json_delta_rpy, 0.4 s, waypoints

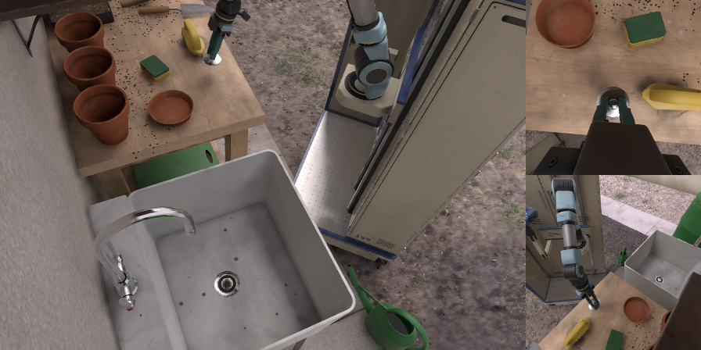R 298 -660 963, 25 -24 -94, -70 -72 0, 19. Camera 1269 -147 1926, -51 -15 -85, -37 93 6

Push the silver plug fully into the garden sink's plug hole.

{"arm": {"position": {"x": 126.0, "y": 70.4, "z": 12.9}, "rotation": {"roll": 0.2, "pitch": -0.2, "yaw": 5.8}, "grip": 0.00}}
